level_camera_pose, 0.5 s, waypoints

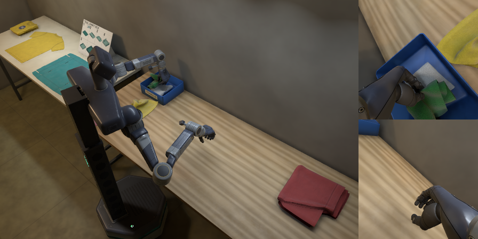R 69 1367 1240, 3 100 4, 61 -5 79, 23, tips 15 28 124, 21 66 125, 4 66 126, -13 66 122, -27 68 110. L -229 1421 1878, -39 84 36, -62 -54 57, 3, tips 14 -33 126, 22 -50 126, 5 -52 126, -12 -48 122, -28 -49 109. Base. Camera 2305, -4 69 72, 100 6 0
R517842560503600504561495579023t500500500i500500500m500500500r500500500l500500500 L443855720461584536438446557003t500500500i500500500m500500500r500500500l500500500 B500500500

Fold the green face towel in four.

R517842560503600504561495579024t500499500 L447859716460584537438446557000t505462483i496520490m499510495
